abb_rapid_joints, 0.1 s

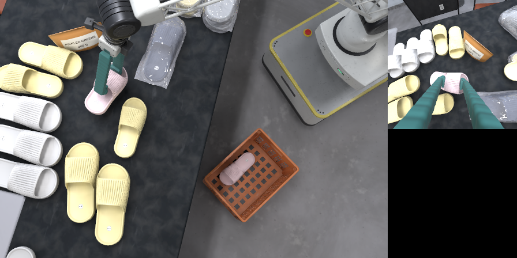R joints 13 38 57 -2 69 -131, 1137 -256 900, 27 -9 -96, -85 -48 -20, 64. Torso joints 142. Camera 1101 251 2092, -10 -16 -98, -86 52 0
MoveAbsJ [12.8,38.2,56.5,-1.7,68.6,-130.5], vmax, fine, tool0;
g_MoveTo 64.4;
Set_torso [142.4];

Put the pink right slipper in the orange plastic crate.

MoveAbsJ [12.8,38.5,51.6,-1.6,73.4,-130.7], vmax, fine, tool0;
g_MoveTo 55.4;
